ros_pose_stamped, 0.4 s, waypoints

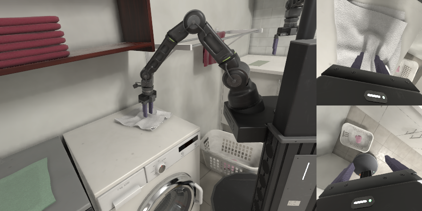R 434 -197 1144, 0 0 -100, 0 -100 0, 110. L 157 669 891, 10 13 -99, 85 -52 2, 40. Camera -745 458 1377, 89 14 -43, 11 -99 -10
right_pose: {position: {x: 0.4335, y: -0.1970, z: 1.1436}, orientation: {x: 1.000, y: 0.000, z: 0.000, w: 0.001}}
right_gripper: {position: 0.1100}
left_pose: {position: {x: 0.1574, y: 0.6693, z: 0.8911}, orientation: {x: -0.870, y: -0.487, z: -0.073, w: 0.032}}
left_gripper: {position: 0.0396}

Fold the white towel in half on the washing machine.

right_pose: {position: {x: 0.4335, y: -0.1970, z: 1.1436}, orientation: {x: 1.000, y: 0.000, z: 0.001, w: 0.000}}
left_pose: {position: {x: 0.1635, y: 0.6440, z: 0.9104}, orientation: {x: -0.907, y: -0.412, z: -0.069, w: 0.062}}
left_gripper: {position: 0.0535}
